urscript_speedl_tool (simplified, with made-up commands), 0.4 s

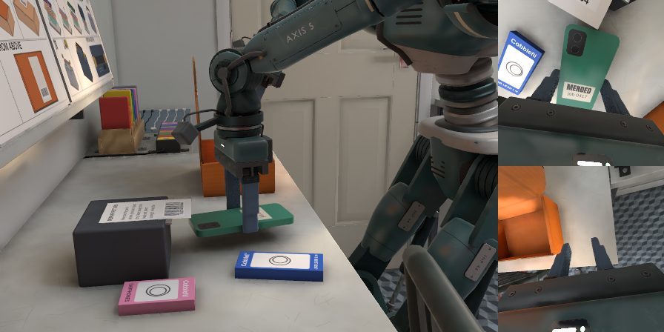R -4 186 1215, -41 89 -19, -17 12 98, 36. L -18 262 706, 0 100 0, -32 0 95, 70. Base. Camera 302, -1 26 97, 100 3 0

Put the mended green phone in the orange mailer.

right: speedl(in_tool([0.000, 0.000, 0.000, 0.00, 0.00, 0.00]), a=5)
right: rq_move(171)
left: speedl(in_tool([-0.002, -0.002, -0.015, 0.00, 0.00, 0.00]), a=5)
left: rq_move(117)
set_base([0.000, 0.000, 0.000])
